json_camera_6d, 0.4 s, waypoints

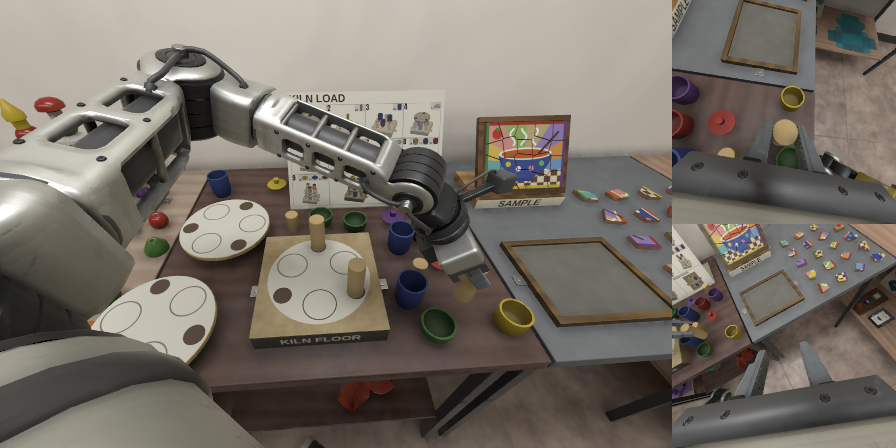R 486 130 125, 16 14 98, 97 17 -18, 44. L 219 74 420, 61 59 52, -2 68 -74, 30. Base. Head 32 42. Camera 472, 0 -74 -68
{"right": {"position": [0.486, 0.130, 0.125], "rotation": [0.191, -0.975, 0.111, 0.969, 0.169, -0.182], "gripper": 0.044}, "left": {"position": [0.219, 0.074, 0.420], "rotation": [0.790, -0.439, -0.428, -0.024, 0.675, -0.737], "gripper": 0.030}, "base": [0.000, 0.000, 0.000], "head": [0.555, 0.742]}

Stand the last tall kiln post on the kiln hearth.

{"right": {"position": [0.486, 0.130, 0.125], "rotation": [0.191, -0.975, 0.111, 0.969, 0.169, -0.183], "gripper": 0.044}, "left": {"position": [0.097, 0.015, 0.384], "rotation": [0.790, -0.439, -0.429, -0.025, 0.675, -0.737], "gripper": 0.022}, "base": [0.000, 0.000, 0.000], "head": [0.556, 0.739]}
